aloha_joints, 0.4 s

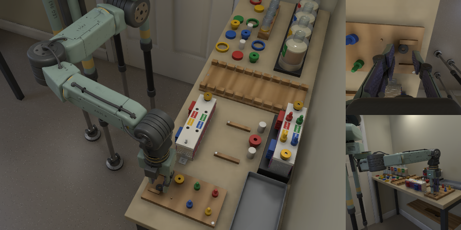R joints 76 96 -89 93 97 -91 77, 702 -265 53, 0 1 -100, -87 -49 0, 33. Torso joints 592. Base. Camera 1058 -512 889, -48 40 -78, 65 76 -1
[1.323, 1.677, -1.549, 1.615, 1.688, -1.587, 1.349, 0.28, 0.592, 0.000, 0.000, 0.000]

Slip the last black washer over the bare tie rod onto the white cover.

[1.323, 1.668, -1.557, 1.613, 1.671, -1.577, 1.335, 0.28, 0.592, 0.000, 0.000, 0.000]
